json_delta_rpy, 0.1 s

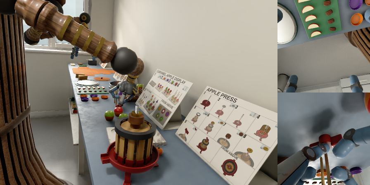R 509 255 34, -25 23 -94, -94 19 30, 10, tips 0 4 176, 34 0 132, 0 34 132, -34 0 132. L 216 602 286, 0 0 -100, 71 -71 0, 195, tips 0 110 179, 110 0 179, 0 -110 179, -110 0 179. Base. Camera 450 -978 479, 13 95 -28, 99 -11 9

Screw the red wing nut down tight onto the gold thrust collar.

{"right": {"position": {"x": 7.4, "y": -3.2, "z": 0.1}, "grip": 0.11, "thumb": {"thumb_x": 0.0, "thumb_y": -1.4, "thumb_z": 1.0}}}
